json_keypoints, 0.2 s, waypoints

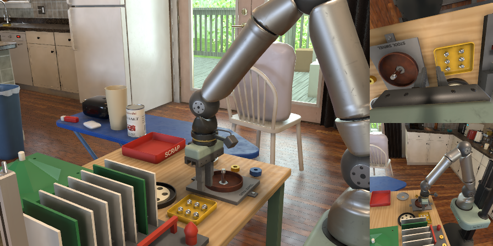R 429 27 52, 0 0 -100, 9 100 0, 24. Base. Camera -58 817 533, 54 -78 -32, -83 -56 -2
{"arm": {"points": [429.0, 27.1, 172.1, 427.2, 5.6, 52.0, 431.2, 49.1, 52.1]}, "base": [0.0, 0.0, 0.000]}

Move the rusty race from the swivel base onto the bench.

{"arm": {"points": [433.2, -8.5, 172.1, 429.9, -29.8, 52.0, 436.9, 13.3, 52.1]}}
